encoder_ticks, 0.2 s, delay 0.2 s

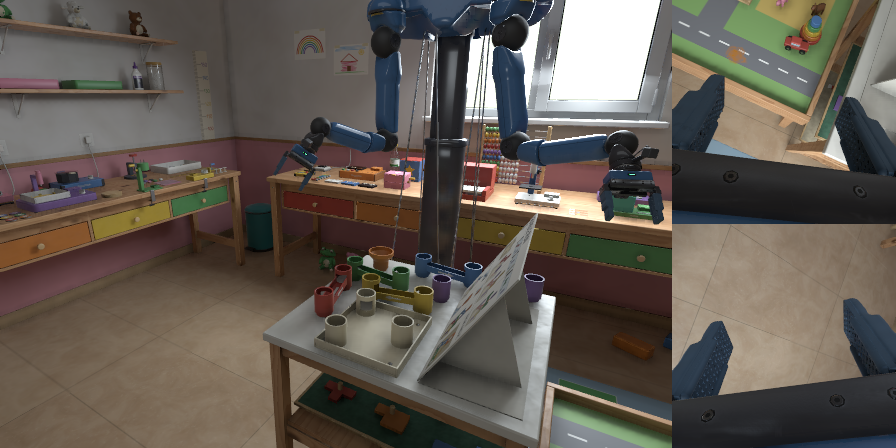R joints 30 -9 117 0 -71 115, 453 -430 256, 53 -31 -79, 42 -72 56, 94. L joints 58 6 97 33 -72 133, 446 580 255, 69 14 -71, 20 -98 0, 94. Torso joints 786. Base. Camera 1593 329 543, -85 -43 -32, -45 89 0
2388,1947,3380,2047,1245,3351,94,2703,2120,3151,2418,1234,3557,94,786,0,0,2048

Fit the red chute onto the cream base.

2373,1929,3411,2034,1240,3365,94,2722,2130,3132,2435,1229,3539,94,786,12,-120,2048
